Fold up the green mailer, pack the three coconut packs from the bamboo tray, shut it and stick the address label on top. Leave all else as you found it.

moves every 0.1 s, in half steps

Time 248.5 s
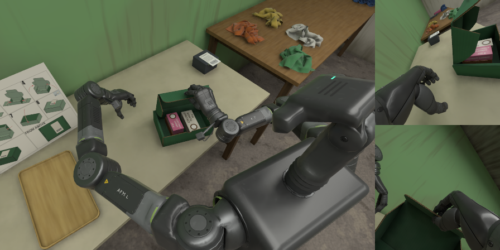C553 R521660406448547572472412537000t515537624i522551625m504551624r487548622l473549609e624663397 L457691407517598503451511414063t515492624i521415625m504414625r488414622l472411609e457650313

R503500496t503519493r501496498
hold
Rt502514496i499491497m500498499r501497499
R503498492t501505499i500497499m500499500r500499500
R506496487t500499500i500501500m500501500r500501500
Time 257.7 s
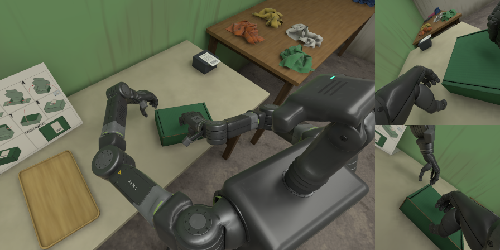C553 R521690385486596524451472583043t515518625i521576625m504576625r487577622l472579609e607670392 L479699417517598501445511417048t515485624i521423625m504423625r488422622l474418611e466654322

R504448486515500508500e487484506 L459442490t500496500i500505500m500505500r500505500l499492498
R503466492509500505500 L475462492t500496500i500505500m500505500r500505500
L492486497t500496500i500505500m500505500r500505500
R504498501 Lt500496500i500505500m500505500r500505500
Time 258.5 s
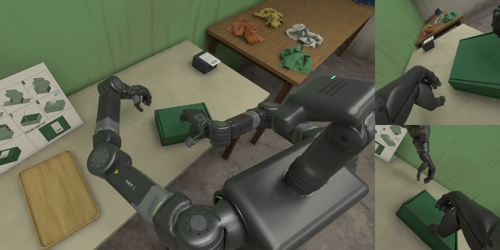C553 R522684384482594530452465581043t515518625i521576625m504576625r487577622l472579609e606668393 L475693416517598501445511417025t515476625i521436626m504436625r488435622l472410609e464650321

Lt500495500i500505500m500505500r500505500
Lt500495500i500505500m500505500r500505500
Lt500495500i500506500m500505500r500505500
Lt500496500i500506500m500505500r500505500
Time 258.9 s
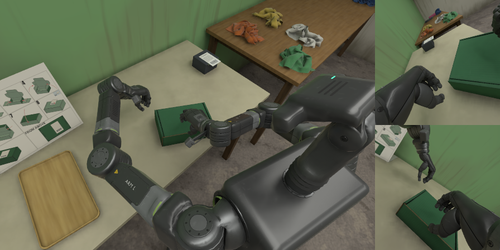C553 R522684384482594530452465581043t515518625i521576625m504576625r487577622l472579609e606668393 L475693416517598501445511417013t515470625i521442626m504442625r488441622l472410609e464650321

Lt500496500i500506500m500505500r500505500
Lt500495500i500506500m500505500r500506500
Lt500495500m500505500r500506500
Lt500495500
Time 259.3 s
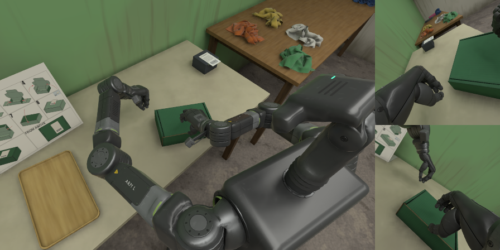C553 R522684384482594530452465581043t515518625i521576625m504576625r487577622l472579609e606668393 L475693416517598501445511417001t515464625i521448626m504448626r488448622l472410609e464650321

Rt500497500i501504501m500502500r500499499 Lt500495500
Rt500488501i501514502m500510501r501486494l501493499 Lt500495500
Rt500478500i502520501m501520501r502467475l504476491 Lt500495500
Rt500475498i502523498m502525500r502466457l507461471 Lt500496498i500503498m500501499
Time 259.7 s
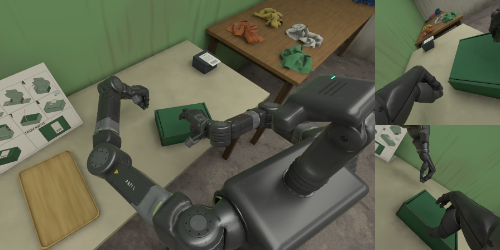C553 R522684384482594530452465581077t515501625i522594627m505592626r488550604l475560604e606668393 L475693416517598501445511417000t515460625i521448626m504449626r488449622l472410609e464650321

Rt500482497m502519499r502482455l504471458 Lt500496498
Ri501508498r501496475l503488465 Lt500496498m500501499
Rl500499481 Li500503499
Rr500500498
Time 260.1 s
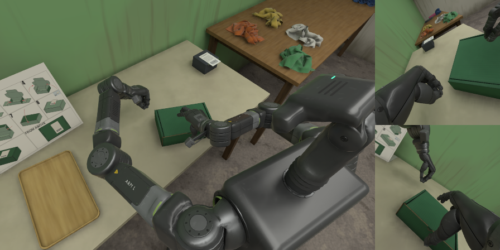C553 R522684384482594530452465581096t515488623i524605624m506606625r490540570l479539562e606668393 L475693416517598501445511417000t515459624i521448625m504450625r488449622l472410609e464650321

Rm500501500r500500498l500501497 Lm500501500
Rr500500498l500500498
R507498507502500500500t500510502i500493501m500496500r500500498 L501496496
R527494538509498505500t500515502i500488501m500491500 L501490492501506504500
R548490568515496510500t500517501i500486500m500488500 L500484488501512506500
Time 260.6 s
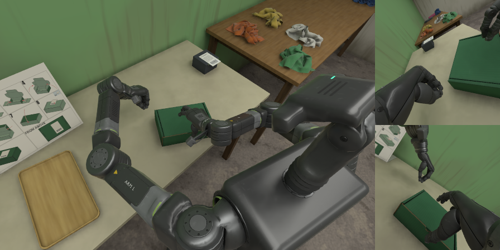C553 R524684388481593532452462580088t515496624i524598625m506602625r490540567l478539560e610667394 L474692415516599501443511418000t515459624i521449625m504450625r488449622l472410609e463650321

R562490584516496513500t500512500i500488500m500488500e618476522 L502482486501516506500
R562490586516496513500t500511500i500488500m500488500e621472514 L502482486501516506500
R560488584518494513500t500513500i500487500m500488500e617472501 L498482486501516506500
R559488582518494513500t500514500i500488500m500488500e613472491 L496482485501516506500
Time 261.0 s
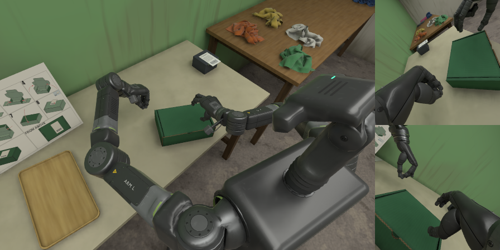C553 R536682407472586543454449572055t515513624i524581625m506586625r490540567l478539560e635662397 L474689413512599501434508426000t515459624i521449625m504450625r488449622l472410609e462648321

R559490582516496513500t500511500i500489500m500488500e606470483 L498484484499516504500
R558490584516496513500t500502500i500495500m500488500e596470478 L500484484499516504500
R558490586518496513500t500502500i500496500m500495500e589470475 L498484484501516506500
R558490584518494513500t500499500i500499500m500500499 L498484484501516506500
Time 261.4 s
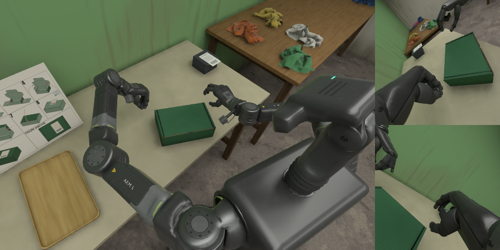C553 R548679426463577552457436563035t515521624i524571625m506572625r490540567l478539560e656656392 L473686410508600500425506434000t515459624i521449625m504450625r488449622l472410609e462646321

R558490584518494513500t501509498i500495499m500497499r500501498l501501499 L498482484501516506500
R557490581516496513500t500502500i500499500m500497500r500501499l501501500 L498484486501516506500
R556490583516496513500t501507499i500497500m500496500r500500499 L496484485501516506500
R556490585518494513500t501515496i499493498m500493498r500500497l500500498e532492478 L496484483501516504500
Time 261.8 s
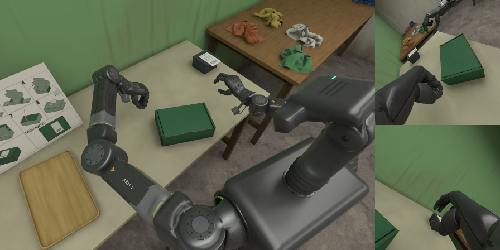C553 R560677444454566560461425553027t515526624i524568625m506569625r490540566l479539559e669652386 L473683407503600500417502444000t515459624i521449625m504450625r488449622l472410609e461644321

R556490583518494513500t500497500i500501500m500501500r500500501l500500501e523500481 L496482483501516504500
R550490572517496511500m500503501e514508486 L498484486501516506500
R532494543r500500502l500500501 L500490490
R510496512504500503500
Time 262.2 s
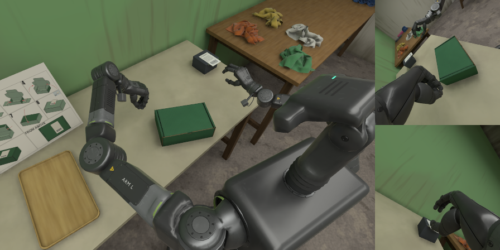C553 R571676460448556564465417543030t515525624i524569625m506570625r490540566l479539560e672652383 L472680404499600501412500452000t515459624i521449625m504450625r488449622l472410609e460642321

R498496498i500501500
hold
hold
hold
R498496498
